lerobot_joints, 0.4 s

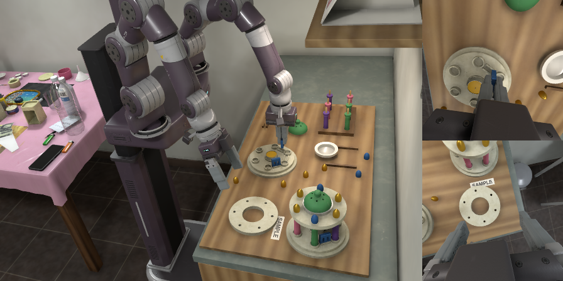R joints 22 -3 32 132 1 -5 -21, 348 -306 197, 37 -15 -92, -7 -99 13, 94. L joints -25 38 24 92 -1 27 115, 427 18 87, 0 1 -100, 100 -3 0, 7. Torso joints 804. Base. Camera 673 -1109 944, -34 74 -58, 94 31 -14
{"right_j1.pos": 22.0, "right_j2.pos": -2.7, "right_j3.pos": 31.8, "right_j4.pos": 132.1, "right_j5.pos": 1.0, "right_j6.pos": -4.7, "right_j7.pos": -20.5, "right_grip.pos": 100, "left_j1.pos": -25.2, "left_j2.pos": 37.7, "left_j3.pos": 23.8, "left_j4.pos": 92.0, "left_j5.pos": -1.2, "left_j6.pos": 27.0, "left_j7.pos": 114.8, "left_grip.pos": 7, "t1.pos": 803.9, "forward.pos": 0.0, "left.pos": 0.0, "turn_left.pos": 0.0}

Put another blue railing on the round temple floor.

{"right_j1.pos": 21.9, "right_j2.pos": -2.8, "right_j3.pos": 31.8, "right_j4.pos": 132.1, "right_j5.pos": 0.7, "right_j6.pos": -4.7, "right_j7.pos": -20.2, "right_grip.pos": 100, "left_j1.pos": -28.8, "left_j2.pos": 44.2, "left_j3.pos": 21.3, "left_j4.pos": 84.2, "left_j5.pos": -0.1, "left_j6.pos": 30.3, "left_j7.pos": 118.4, "left_grip.pos": 0, "t1.pos": 803.9, "forward.pos": 0.0, "left.pos": 0.0, "turn_left.pos": 0.0}
